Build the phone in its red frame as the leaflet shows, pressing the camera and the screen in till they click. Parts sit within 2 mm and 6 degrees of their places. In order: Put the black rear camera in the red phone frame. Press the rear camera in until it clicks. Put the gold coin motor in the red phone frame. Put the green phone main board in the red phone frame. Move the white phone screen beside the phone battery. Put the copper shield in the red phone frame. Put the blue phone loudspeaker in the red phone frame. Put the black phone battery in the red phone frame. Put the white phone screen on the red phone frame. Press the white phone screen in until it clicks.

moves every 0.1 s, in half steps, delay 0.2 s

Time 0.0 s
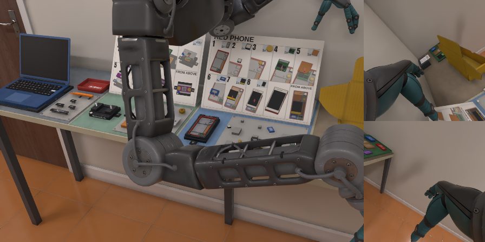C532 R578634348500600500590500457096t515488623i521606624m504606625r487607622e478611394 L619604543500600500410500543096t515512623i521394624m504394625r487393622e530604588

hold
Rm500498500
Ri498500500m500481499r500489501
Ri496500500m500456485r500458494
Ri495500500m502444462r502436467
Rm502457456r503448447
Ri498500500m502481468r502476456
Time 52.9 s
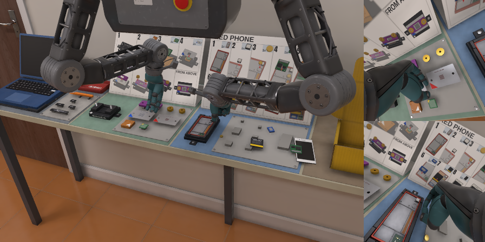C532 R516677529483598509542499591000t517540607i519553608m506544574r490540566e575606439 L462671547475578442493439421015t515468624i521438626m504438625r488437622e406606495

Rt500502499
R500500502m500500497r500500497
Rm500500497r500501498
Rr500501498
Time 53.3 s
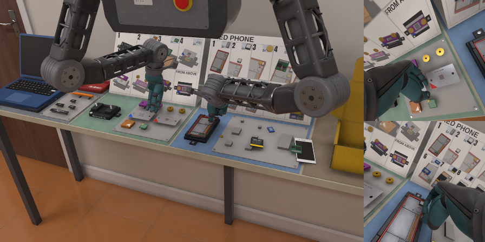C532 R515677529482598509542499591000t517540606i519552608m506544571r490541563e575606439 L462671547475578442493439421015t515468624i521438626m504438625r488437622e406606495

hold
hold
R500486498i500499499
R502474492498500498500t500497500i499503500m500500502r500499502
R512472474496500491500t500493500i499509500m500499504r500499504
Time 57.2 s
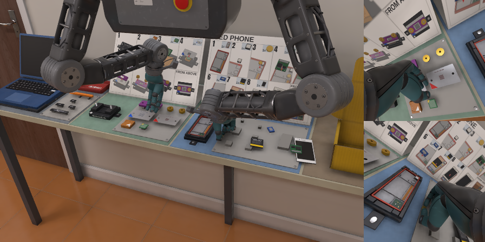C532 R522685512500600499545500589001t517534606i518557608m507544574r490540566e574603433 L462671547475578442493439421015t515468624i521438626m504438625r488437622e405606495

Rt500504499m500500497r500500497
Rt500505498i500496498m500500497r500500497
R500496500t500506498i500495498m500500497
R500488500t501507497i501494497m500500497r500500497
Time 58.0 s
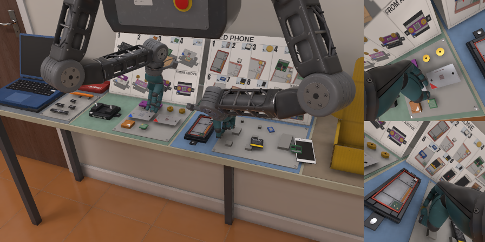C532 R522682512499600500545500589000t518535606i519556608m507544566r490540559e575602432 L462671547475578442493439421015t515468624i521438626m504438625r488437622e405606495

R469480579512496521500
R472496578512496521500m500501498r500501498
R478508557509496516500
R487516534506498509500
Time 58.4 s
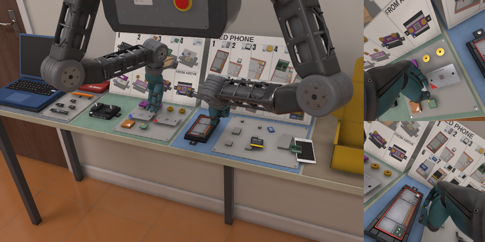C532 R517676525488599506543500590000t518535606i519556608m507544564r490541557e575604435 L462671547475578442493439421015t515468624i521438626m504438625r488437622e405606495

R492518517503498507500
R499518506
R500514500
R500508498
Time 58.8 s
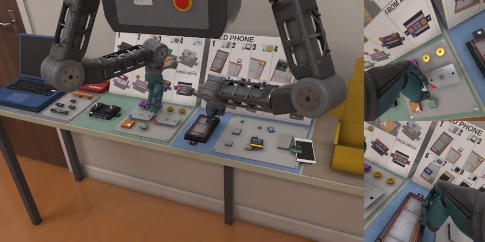C532 R514679531481598509541500591001t518535606i519556608m507545562r490542556e574607440 L462671547475578442493439421015t515468624i521438626m504438625r488437622e406606495

R498504500
R500502500
hold
hold
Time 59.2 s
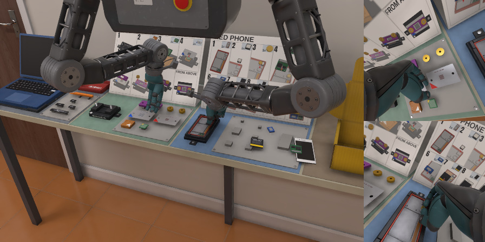C532 R514681531481598509541500591001t518535606i519556608m507545562r490542556e574607440 L462671547475578442493439421015t515468624i521438626m504438625r488437622e406606495

hold
R498502500500500498500
hold
R496504497
R498504498
R500504500498502498500
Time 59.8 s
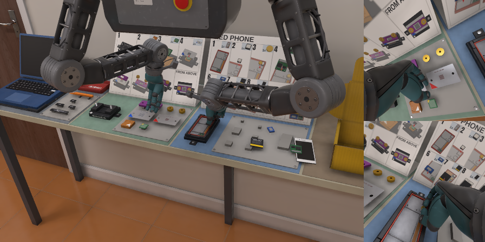C532 R514681531481598509541499591001t518535606i519556608m507545562r490542556e573607440 L462671547475578442493439421015t515468624i521438626m504438625r488437622e406606495

R500504502499502496500
R500504500497500493500
R502502498496500491500
R500504498493500486500
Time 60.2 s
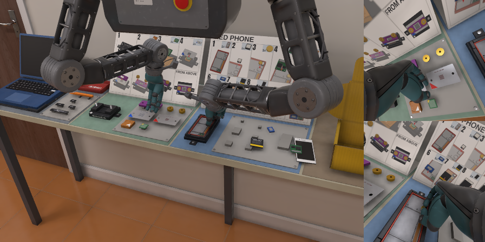C532 R514682531483598509542499591001t518535606i519556608m507545562r490542556e572608441 L462671547475578442493439421015t515468624i521438626m504438625r488437622e406606495

R498506500492500482500
hold
R498504500497500495500
hold
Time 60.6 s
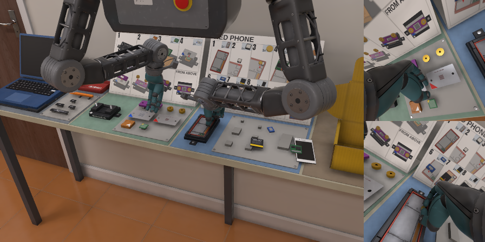C532 R514682531493600505542499591001t518535606i519556607m507545562r490542556e569609442 L462671547475578442493439421015t515468624i521438626m504438625r488437622e406606495

hold
hold
R500502498t500503499i500497499
R500500498t500499500i500499500
Rt500498500i500502500
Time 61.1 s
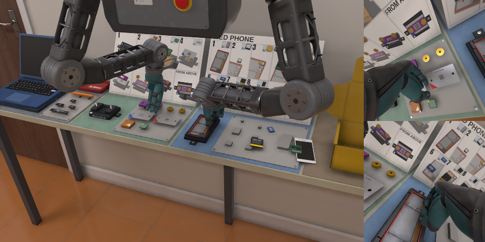C532 R514682531494600504541499591001t518535606i519556607m507545562r490542556e568610442 L462671547475578442493439421015t515468624i521438626m504438625r488437622e406606495

R500498500t500496501i500504500
R500494500t500497500
R500490500t500499500
R502488500499500496500i500502500m500499505r500499504
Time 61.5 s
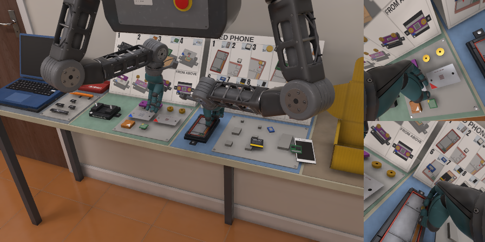C532 R514682531494600504541499591004t518532607i519558607m507545562r490542556e568610442 L462671547475578442493439421015t515468624i521438626m504438625r488437622e406606495

R502484500495500493500m500499506r500498506e501502506
R502480500495498493500m500500506r500498506e499504506
R504482501495498493500i499501500m500500506r500499506e497502504
R503490496m499500506e496502499
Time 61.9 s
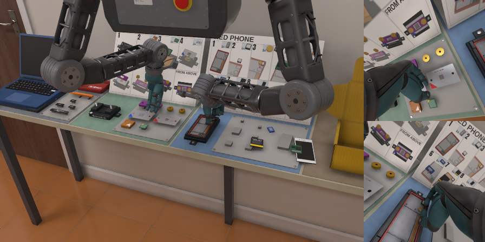C532 R514679531497600502541499591005t518532607i519561607m507544567r490541560e568610442 L462671547475578442493439421015t515468624i521438626m504438625r488437622e406606495

Rr500500503e498500502
R500500500500500498500
Rm500500501
hold
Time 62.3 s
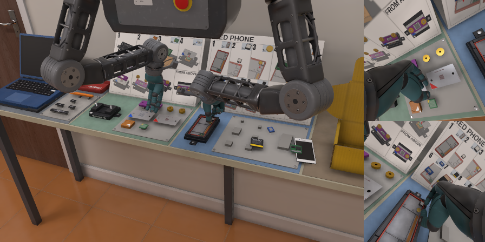C532 R515677530499600500541500591006t518532607i518562608m506544573r490540565e568610442 L462671547475578442493439421015t515468624i521438626m504438625r488437622e406606495

R505496497t499490500i499509500
R514486491500498502500
R535482477500496502500i499508500
R560482459500494502500
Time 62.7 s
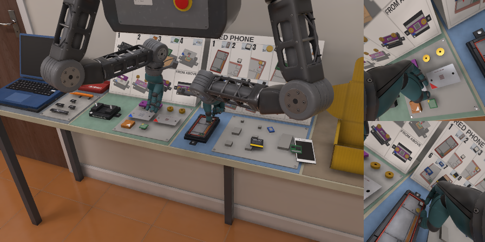C532 R516677530500600501541499591012t517527607i517566608m506544574r490540566e568610442 L462671547475578442493439421015t515468624i521438626m504438625r488437622e406606495

R578488447500494502500
R588490439500494502500e601432466
R593494438500494502500e606422473
R595496436500494502500e603412478
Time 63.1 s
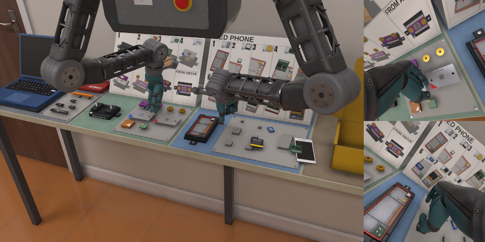C532 R528673522498600500537500593020t517522607i517571608m506544574r490540566e580603436 L462671547475578442493439421015t515468624i521438626m504438625r488437622e406606495

R595498436500494502500e597406485
R595500436500494500500e591402496
R595502438500492500500
R595504438500492502500
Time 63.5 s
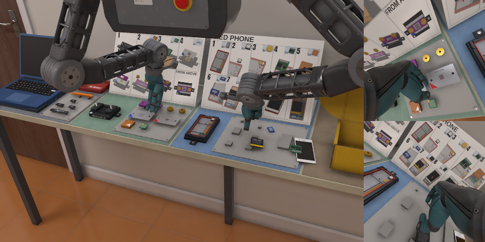C532 R547673508497600500533501594020t517522607i517571608m506544574r490540566e600585431 L462671547475578442493439421015t515468624i521438626m504438625r488437622e406606495

R595506438500494502500
R595510438500494502500
R586514442500494502500
R571516451500494502500
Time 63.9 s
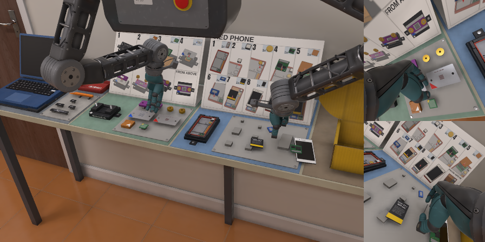C532 R567674496496600500528502596020t517522607i517571608m506544574r490540566e616565434 L462671547475578442493439421015t515468624i521438626m504438625r488437622e406605495

R550516465500496502500
R534516476500496500500
R519514488500498500500
hold
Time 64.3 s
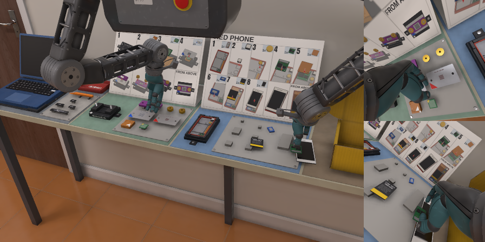C532 R580677486494600499525502597020t517522607i517571608m506544574r490540566e623554439 L462671547475578442493439421015t515468624i521438626m504438625r488437622e406605495

hold
hold
hold
R495510497500498500500
R489522496500496500500
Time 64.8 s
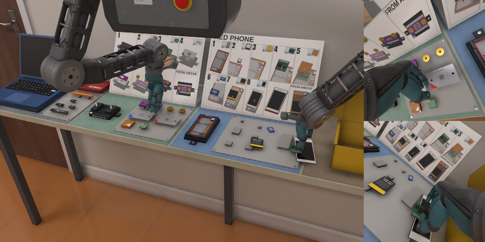C532 R581678485494600499524502597020t517522607i517571608m506544574r490540566e623554439 L462671547475578442493439421015t515468624i521438626m504438625r488437622e406605495

R489526496
R494520499
R500516500
R500512500
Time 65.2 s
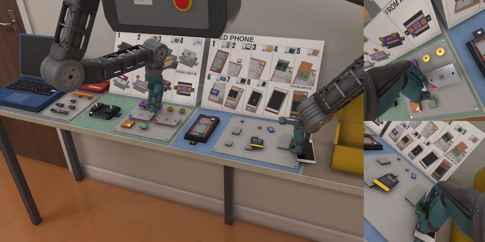C532 R580682485494600499522502598020t517522607i517571608m506544574r490540566e621557437 L462671547475578442493439421015t515468624i521438626m504438625r488437622e406605495

R498508498
R498504498
R500502500
hold
